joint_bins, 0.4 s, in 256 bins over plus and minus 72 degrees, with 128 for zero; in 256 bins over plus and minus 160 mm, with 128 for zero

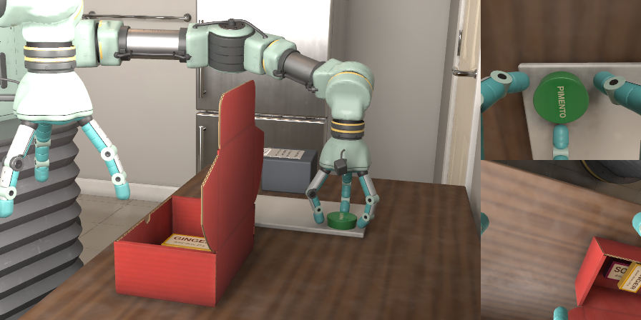R joints 110 38 -98 113 -108 107 130, 441 -157 964, 0 0 -100, 0 100 0, 142, tips 0 -82 147, 71 41 147, -71 41 147. L joints 92 35 -109 52 -105 92 -147, 630 362 810, 0 0 -100, -71 -71 0, 70, tips 0 44 146, 37 -21 146, -37 -21 146. Torso joints 279. Base. Camera 1022 -712 1205, -48 84 -25, 87 50 2

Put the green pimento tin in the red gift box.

128 128 128 128 128 128 128 255 128 128 128 128 128 128 128 128 128 128 128 128 128 128 128 128 124 128 124 128 124 130 128 132 130 128 128 128 128 128
